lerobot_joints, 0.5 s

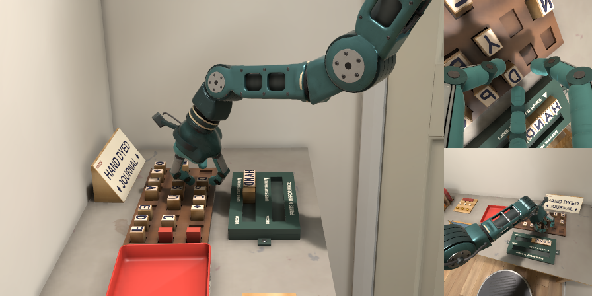R joints 55 22 60 16 -50 101, 339 -440 48, -19 -46 -87, -97 -6 25, 35, tips 0 -26 153, 22 13 153, -22 13 153. Torso joints 810. Camera 713 736 601, -31 -87 -37, -94 35 -3
{"j1.pos": 55.2, "j2.pos": 21.5, "j3.pos": 59.7, "j4.pos": 16.0, "j5.pos": -49.7, "j6.pos": 101.5, "grip.pos": 24, "thumb_x.pos": 0.0, "thumb_y.pos": -25.6, "thumb_z.pos": 152.6, "index_x.pos": 22.4, "index_y.pos": 12.9, "index_z.pos": 152.7, "middle_x.pos": -22.4, "middle_y.pos": 12.9, "middle_z.pos": 152.7, "t1.pos": 809.8}

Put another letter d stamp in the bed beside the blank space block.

{"j1.pos": 55.1, "j2.pos": 22.1, "j3.pos": 57.5, "j4.pos": 16.2, "j5.pos": -48.2, "j6.pos": 101.3, "grip.pos": 5, "thumb_x.pos": 0.0, "thumb_y.pos": -16.9, "thumb_z.pos": 150.8, "index_x.pos": 12.5, "index_y.pos": 7.4, "index_z.pos": 149.8, "middle_x.pos": -12.6, "middle_y.pos": 7.3, "middle_z.pos": 149.6, "t1.pos": 809.8}
